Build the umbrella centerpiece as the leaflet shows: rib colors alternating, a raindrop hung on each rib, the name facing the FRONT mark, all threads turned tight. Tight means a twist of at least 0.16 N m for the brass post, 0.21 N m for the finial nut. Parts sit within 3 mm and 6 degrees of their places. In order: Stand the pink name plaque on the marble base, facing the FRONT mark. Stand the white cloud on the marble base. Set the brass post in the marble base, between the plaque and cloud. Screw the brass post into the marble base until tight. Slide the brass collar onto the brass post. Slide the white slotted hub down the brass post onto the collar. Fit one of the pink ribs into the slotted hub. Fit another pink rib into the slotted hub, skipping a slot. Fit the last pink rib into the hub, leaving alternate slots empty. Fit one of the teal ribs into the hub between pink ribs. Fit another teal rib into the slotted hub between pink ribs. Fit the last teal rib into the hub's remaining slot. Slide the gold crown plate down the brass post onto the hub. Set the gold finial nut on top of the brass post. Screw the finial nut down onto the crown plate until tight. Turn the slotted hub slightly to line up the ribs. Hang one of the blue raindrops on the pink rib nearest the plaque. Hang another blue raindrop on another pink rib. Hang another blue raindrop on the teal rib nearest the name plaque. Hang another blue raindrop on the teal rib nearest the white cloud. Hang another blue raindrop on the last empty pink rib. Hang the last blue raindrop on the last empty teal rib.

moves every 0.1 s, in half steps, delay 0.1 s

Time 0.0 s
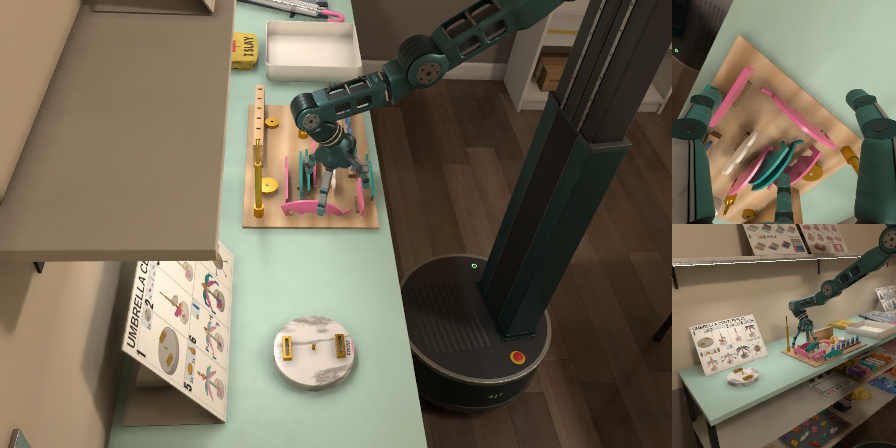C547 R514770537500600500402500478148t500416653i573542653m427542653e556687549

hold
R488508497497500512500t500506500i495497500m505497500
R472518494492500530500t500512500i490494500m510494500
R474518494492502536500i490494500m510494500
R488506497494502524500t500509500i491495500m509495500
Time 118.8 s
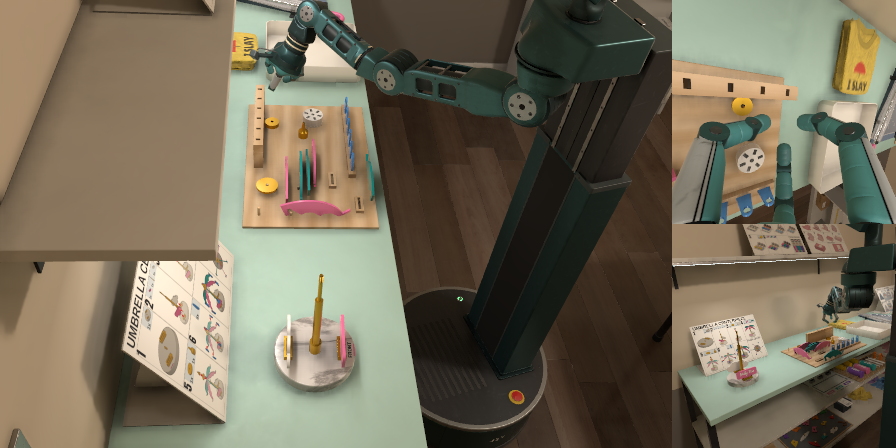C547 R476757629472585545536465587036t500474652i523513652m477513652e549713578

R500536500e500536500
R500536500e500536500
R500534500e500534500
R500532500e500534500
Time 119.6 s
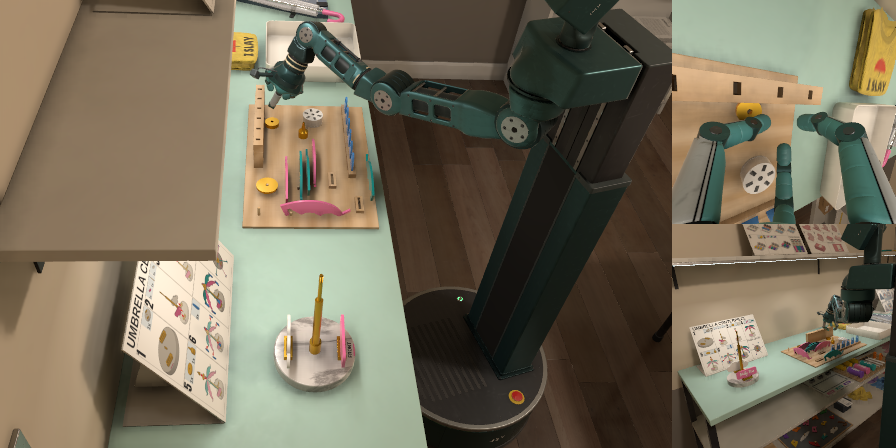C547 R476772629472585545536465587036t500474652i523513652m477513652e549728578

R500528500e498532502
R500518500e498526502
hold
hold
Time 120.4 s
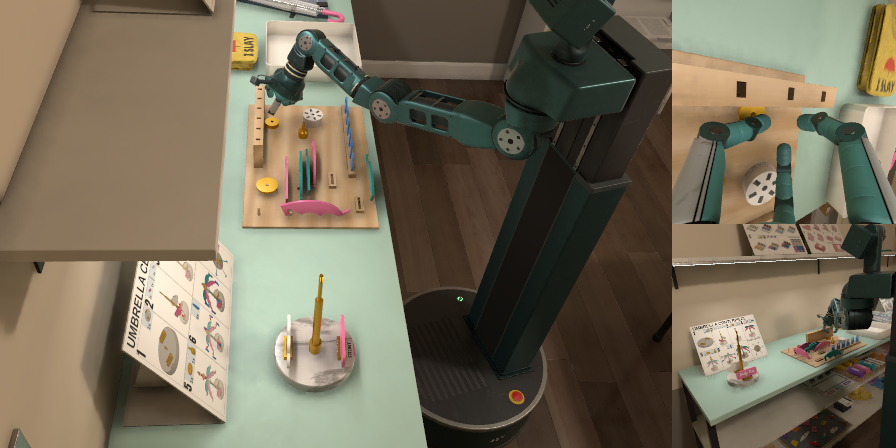C547 R475777630472585545536465587036t500474652i523513652m477513652e549734578

R502540498498500500500
R502540498
R500522500
R500514500
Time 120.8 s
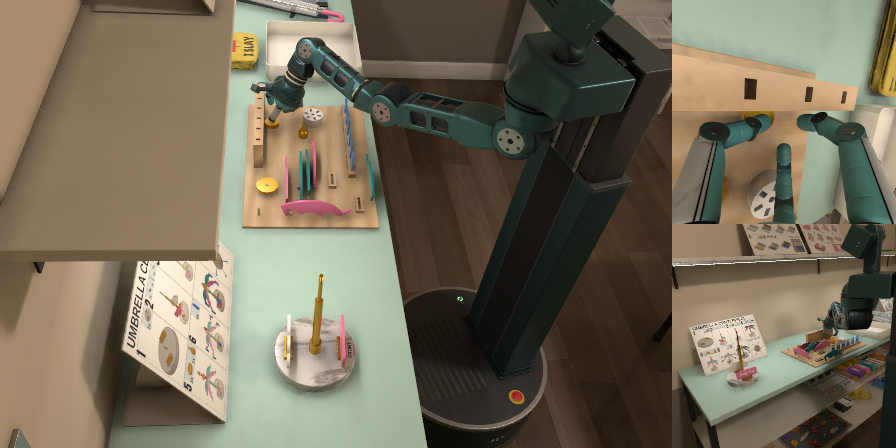C547 R476783629472585545536466587036t500474652i523513652m477513652e549737578

R500512498
R500512498
R500508500
R500506500
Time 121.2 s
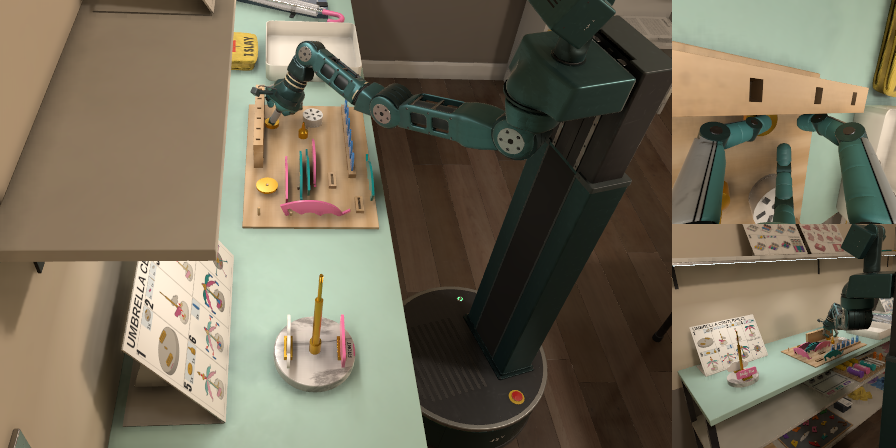C547 R476785629472585545536466587035t500475652i523513652m477513652e549738578

hold
R502504498t500498501
R507504497
R509504495t500497501
R513504494
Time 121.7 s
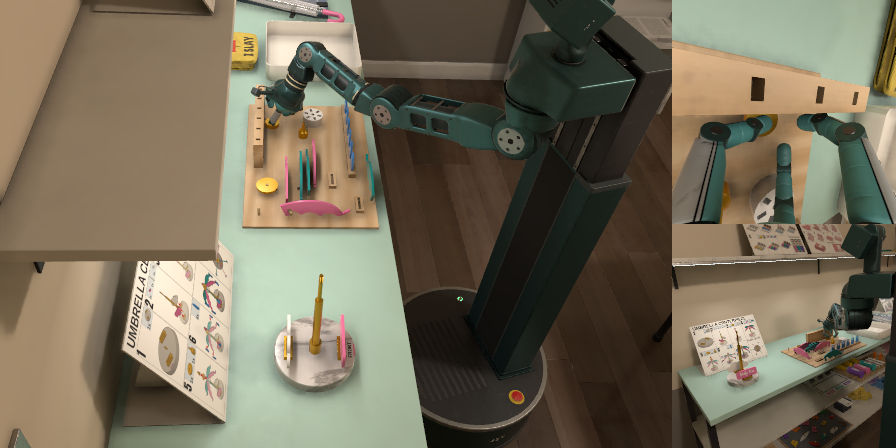C547 R476785629472585545536466587035t500475652i523513652m477513652e550739578

R516504493
R518504491t500497501
R518504491t500497501
R520504491t500496501
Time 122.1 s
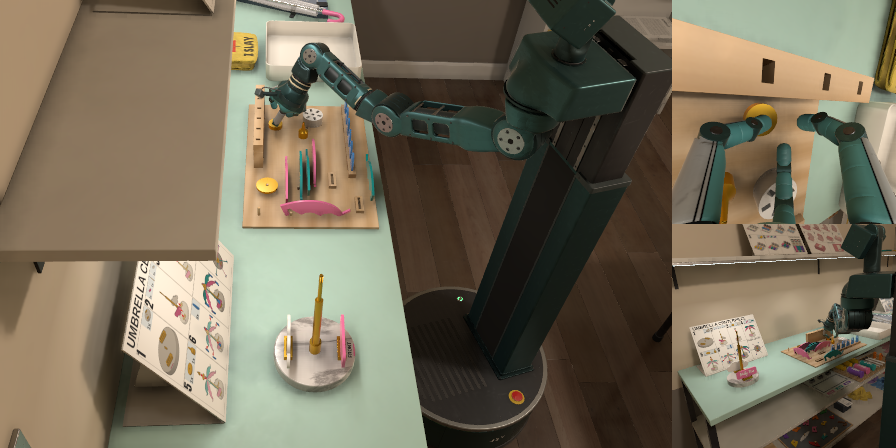C547 R479785628471585545536466587035t500475652i523513652m477513652e552744577

R518504491
R517504493t500496502
R516506493
R511506494
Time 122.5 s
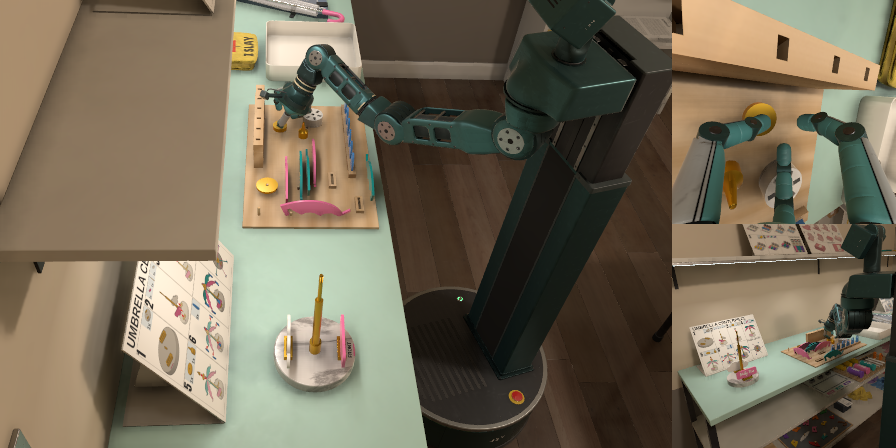C547 R482785626471585545536466587036t500474652i523513652m477513652e554749576

R509506495
Rt500497501
R504502499
R502496500
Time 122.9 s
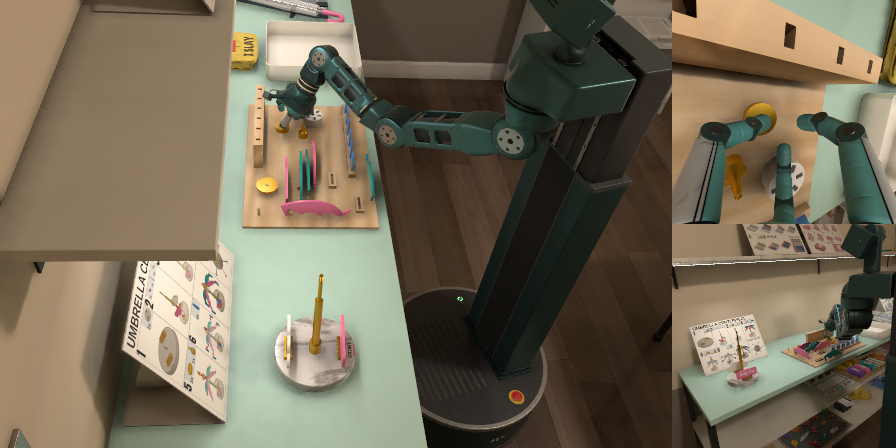C547 R484785625471585545536466587036t500474653i523513652m477513652e555751575

R502486500
R500478500
R500482500t500501499
Rt500502499
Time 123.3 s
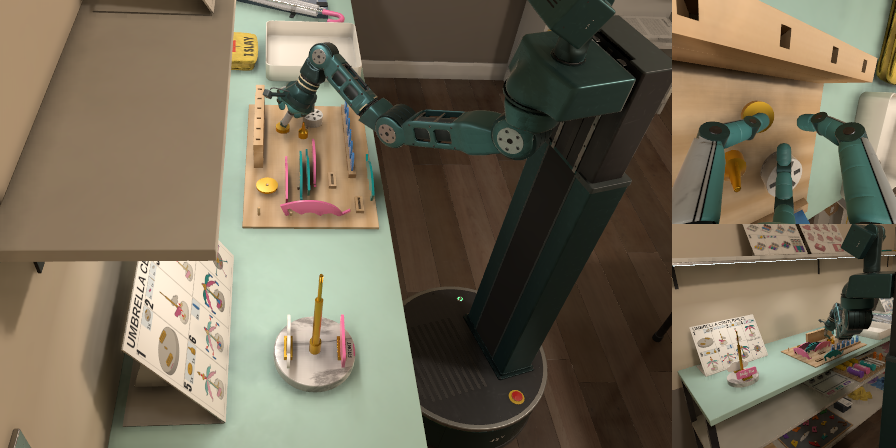C547 R484783625472585544536466587037t500471654i523513652m477513652e554750575

hold
R500500500
R500496500t500498500i503502500m497502500
R498484502505500505500t500495500i505503500m495503500
R495466503512498512500
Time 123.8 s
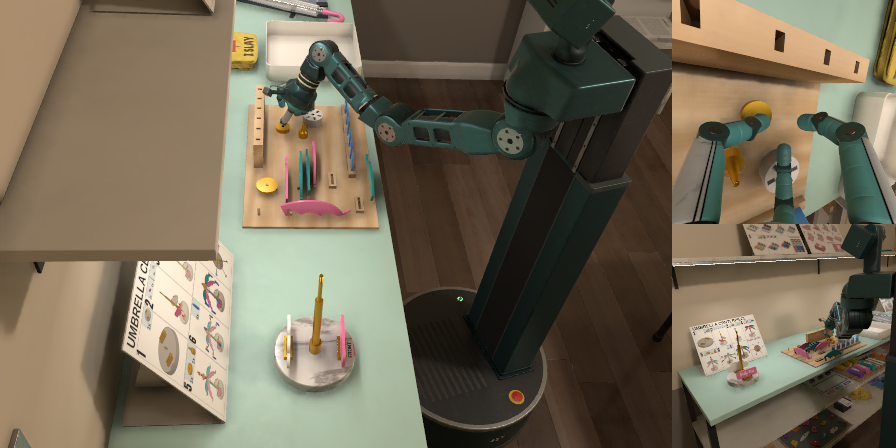C547 R484781625472585545536466587038t500472653i524514652m476514652e554750576

R491438506520496522500
R484408509529492530500
R482386511539486533500
R479376513547480531500
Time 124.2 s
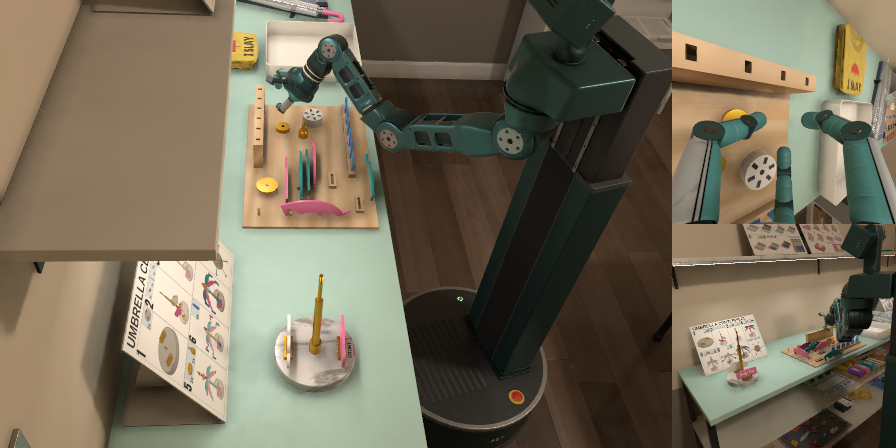C547 R481766627457571556539458582047t500468653i528516652m472516652e556754574

R479376513560472527500
R479380513571464521500
R482398509577458512500
R486416508581458502500
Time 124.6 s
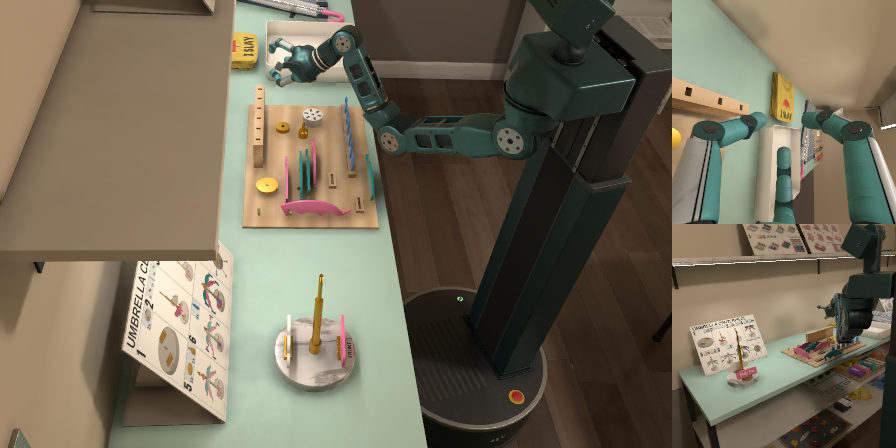C547 R476740630433533567531431566047t500468653i528516652m472516652e556756573

R489438506583458492500
R491452505584458486500
R493464503583460480500
R494472501581460476500
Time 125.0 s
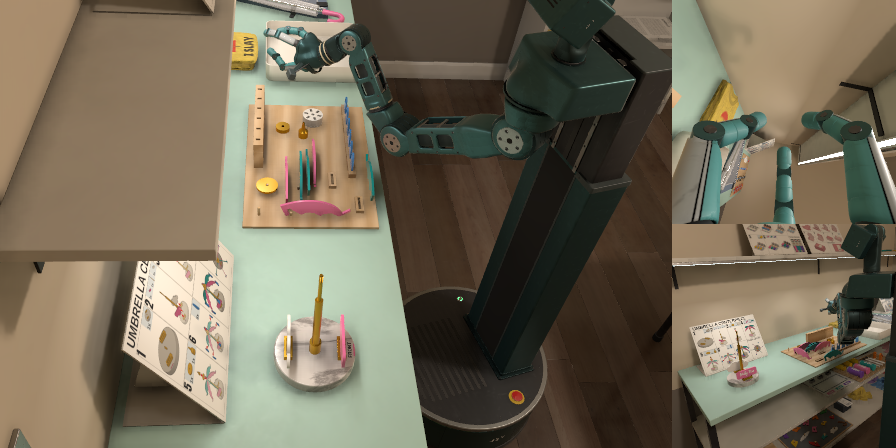C547 R474727631415502553512403523047t500468653i528516652m472516652e558757574

R494480501580462472500
R496486501579462467500
R496490497578464463500
R498490498576464461500
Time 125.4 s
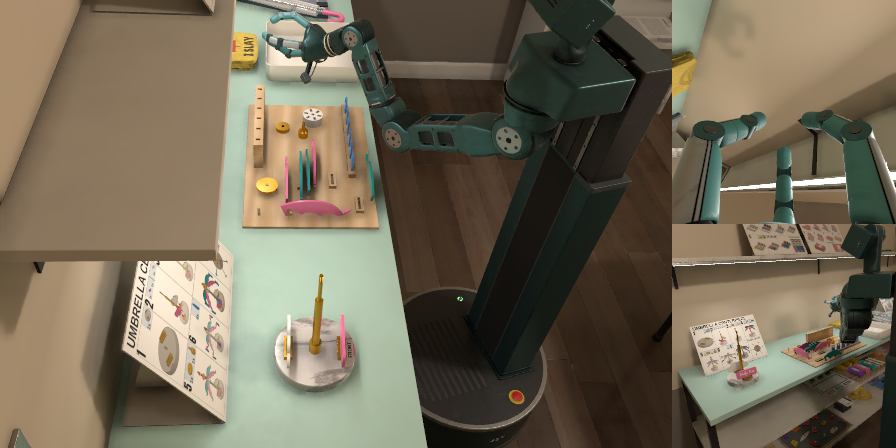C547 R472723630404498528493406468047t500468653i528516652m472516652e560756577

R498494498576464459500
R498498498575464456500
R497504495573464454500
R497506493572464452500
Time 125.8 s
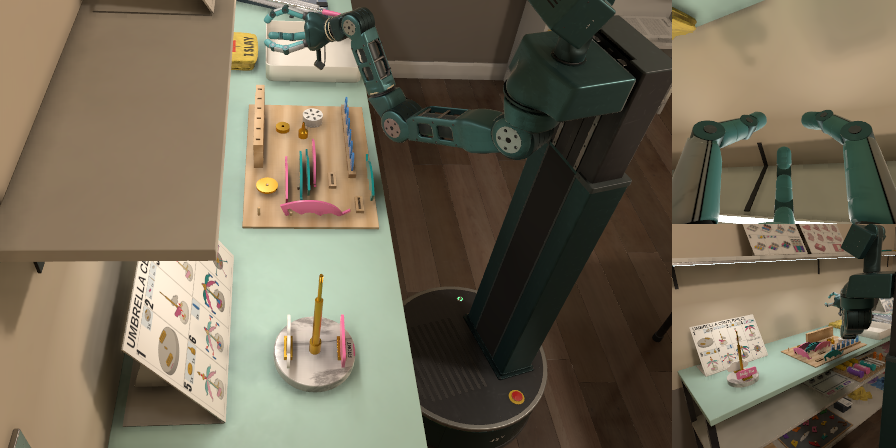C547 R472723630402519507483439422047t500468653i528516652m472516652e558750580

R499512492570464449500
R499516492570464447500
R500526490567464445500
R500536488565464444500
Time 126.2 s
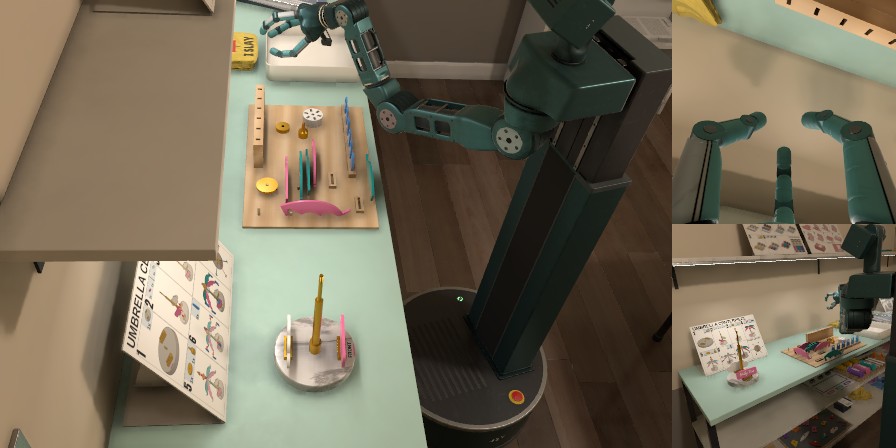C547 R472726628414551500494489401047t500468653i528516652m472516652e555744581

R502550488561462442500
R504568487558462439500
R509590483552462436500
R512614480542464436500
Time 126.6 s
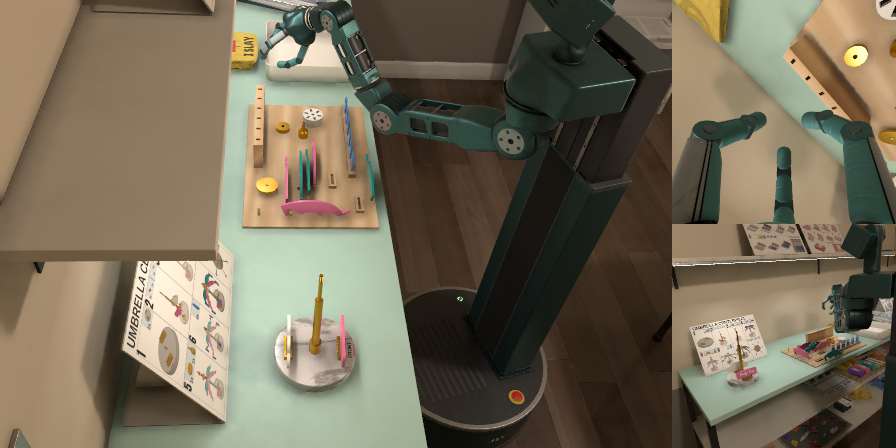C547 R473739626442581508524527407047t500468653i528516652m472516652e550742576

R513626482525468441500
R515630482509476447500
R519622487494484452500
R517608487484490454500
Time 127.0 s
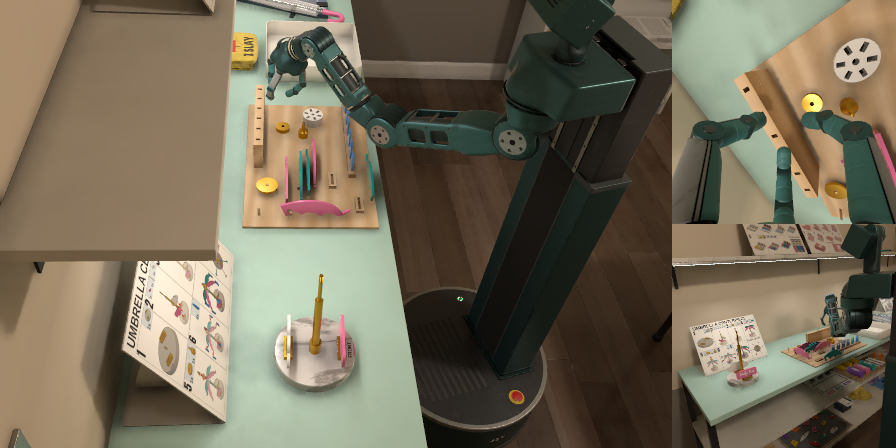C547 R477765622476596513554524419047t500468653i528516652m472516652e548747570

R514574490482496462500
R510538492484498473500
R507512495490500486500
R504502499
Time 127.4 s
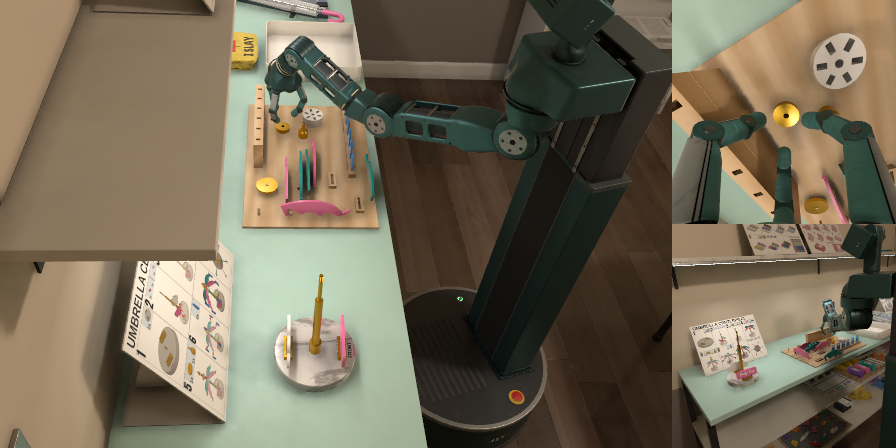C547 R480778620500600501560501420047t500468653i528516652m472516652e545740571

hold
hold
R500518500
R500534500502500502500
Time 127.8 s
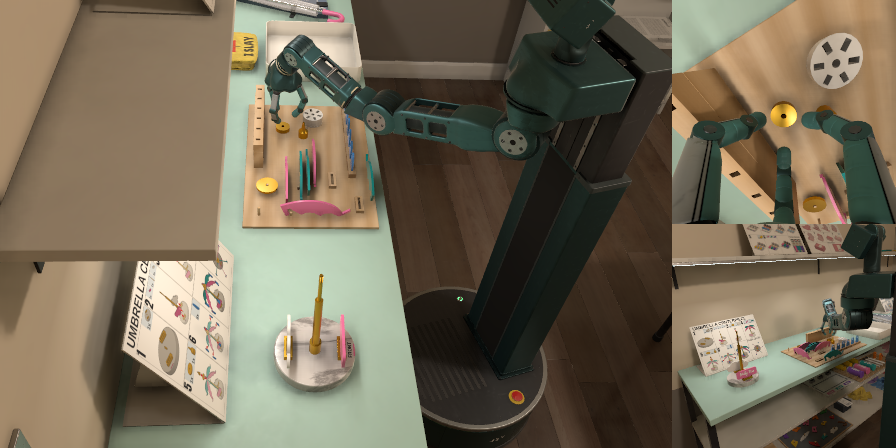C547 R481778620500600500560500420047t500468653i528516652m472516652e545738571

R500546500
R498542500
R500534500
R500526500
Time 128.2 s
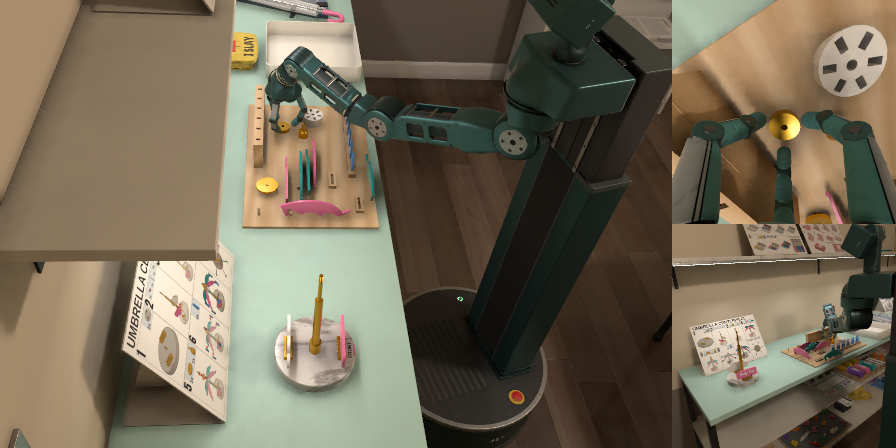C547 R481787620500600500560501420047t500468653i528516652m472516652e546742570

R500514500
hold
hold
Rt500503500i498499500m502499500
Rt500506500i496498500m504498500
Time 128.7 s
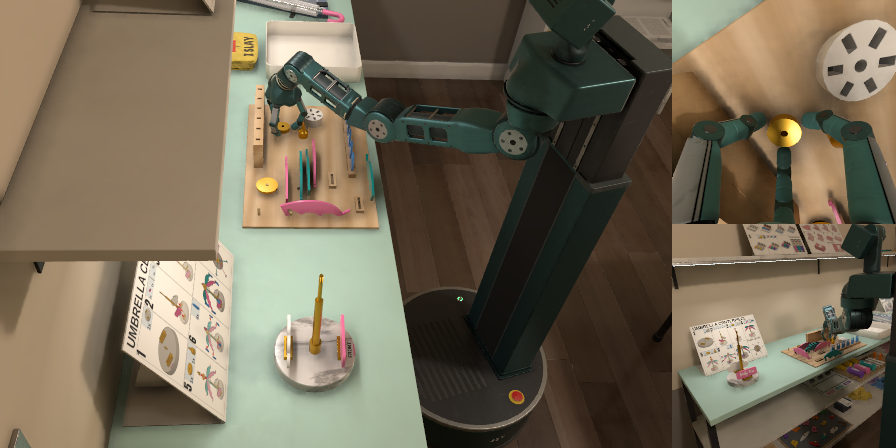C547 R481790620499600501560501420047t500468653i528516652m472516652e546743570

hold
Rt500506500i496498500m504498500
Rt500506500i496498500m504498500
Rt500506500i496498500m504498500
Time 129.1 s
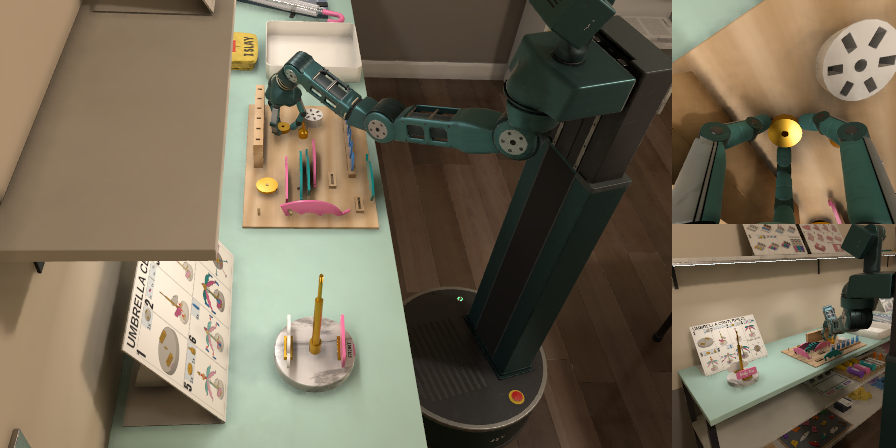C547 R481789620499600501560501420037t500474653i524514652m476514652e546743570

Rt500503499i497498499m503498499
Rt500506496i492495496m509495496
Rt500510495i487492494m514492494
Rt500511495i486492494m514492494
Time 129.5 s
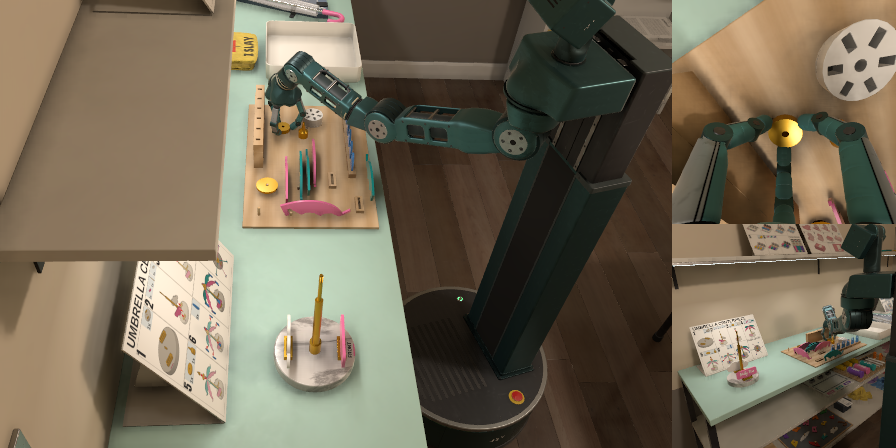C547 R481790620499600500560501420035t500476652i523513652m477513652e546743570

R500498500m514492494
R500490502
R500476502i487493494
R500456500
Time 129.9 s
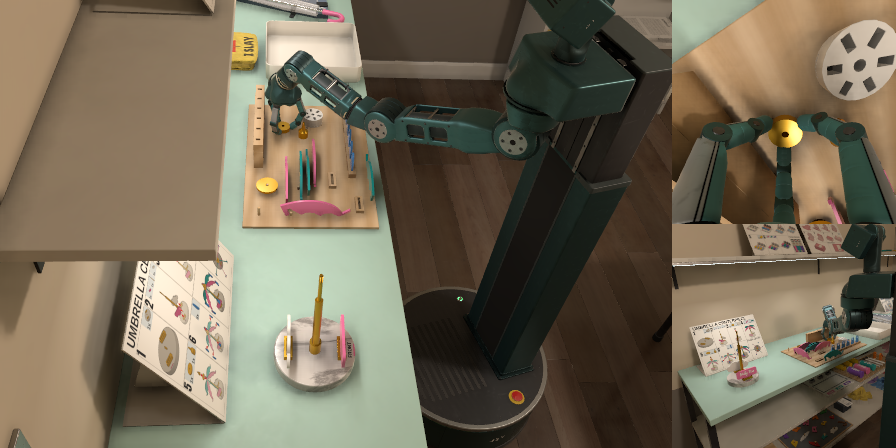C547 R480788620499600500560501420034t500476652i522513652m477513652e546743570

R500444498
R500448498
R500462500
R500482500
